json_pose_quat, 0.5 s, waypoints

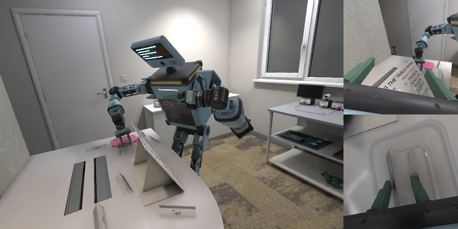R 384 -246 37, 9 45 -89, 88 -45 -14, 42. L 458 275 423, 13 -99 -7, -92 -9 -39, 110. Base. Camera 1046 737 580, -74 -60 -29, -61 79 -8
{"right": {"position": [0.384, -0.246, 0.037], "rotation": [0.175, -0.837, -0.495, -0.156], "gripper": 0.042}, "left": {"position": [0.458, 0.275, 0.423], "rotation": [0.340, 0.442, -0.582, 0.592], "gripper": 0.110}, "base": [0.000, 0.000, 0.000]}

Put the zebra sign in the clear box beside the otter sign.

{"right": {"position": [0.384, -0.247, 0.033], "rotation": [0.180, -0.837, -0.494, -0.152], "gripper": 0.045}, "left": {"position": [0.459, 0.275, 0.423], "rotation": [0.340, 0.443, -0.582, 0.591]}}
